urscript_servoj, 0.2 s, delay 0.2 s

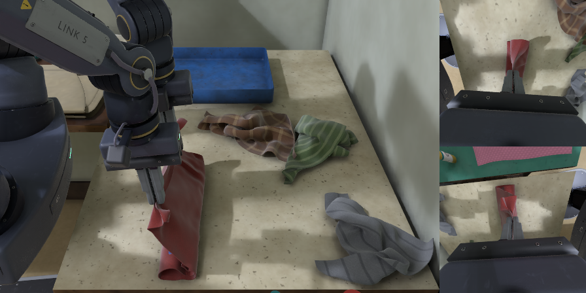R joints 4 18 20 128 -44 43 -34, 358 -167 125, 12 -2 -99, -99 12 -12, 3. L joints -36 36 0 111 -30 43 -38, 385 -2 127, 12 -1 -99, 99 -12 12, 2. Torso joints 490. Base. Camera 398 -712 611, 9 80 -59, 99 -11 0
servoj([0.0635, 0.3126, 0.3445, 2.2352, -0.7684, 0.7421, -0.5980]) # right
rq_move(249) # right
servoj([-0.6295, 0.6223, 0.0072, 1.9379, -0.5217, 0.7564, -0.6601]) # left
rq_move(250) # left
set_torso([0.490])
set_base([0.000, 0.000, 0.0000])

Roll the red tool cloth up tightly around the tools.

servoj([-0.0149, 0.3087, 0.2815, 2.3957, -0.9796, 0.6043, -0.3379]) # right
rq_move(247) # right
servoj([-0.7429, 0.6200, -0.0713, 2.0962, -0.6357, 0.5830, -0.4751]) # left
rq_move(248) # left
